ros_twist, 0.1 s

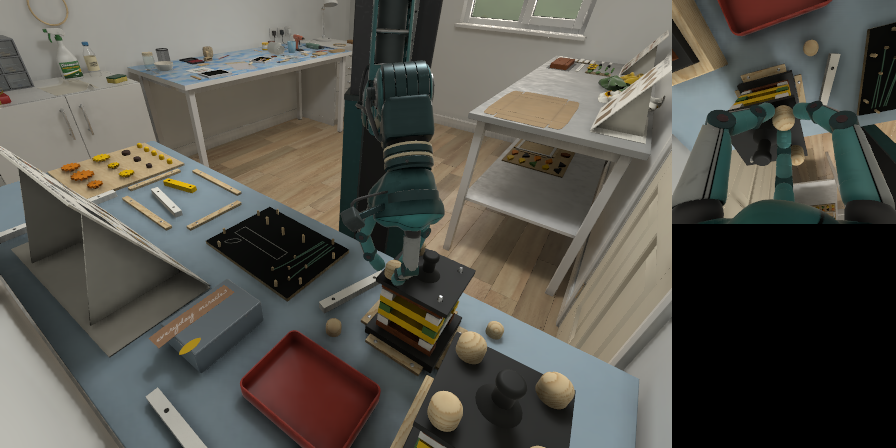R 506 83 154, 0 0 -100, -93 -36 0, 27, tips 0 -21 153, 18 11 153, -19 11 153. Base. Camera 900 75 501, -80 -16 -58, -23 97 3

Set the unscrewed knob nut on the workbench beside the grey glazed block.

twist: {linear: {x: 0.000, y: 0.000, z: 0.000}, angular: {x: 0.00, y: 0.00, z: 0.00}}
gripper: {position: 0.009}
thumb: {thumb_x: 0.000, thumb_y: 0.012, thumb_z: 0.000}
index: {index_x: 0.000, index_y: 0.000, index_z: 0.000}
middle: {middle_x: -0.031, middle_y: 0.025, middle_z: 0.001}
cmd_vel: {linear: {x: 0.000, y: 0.000}, angular: {z: 0.00}}
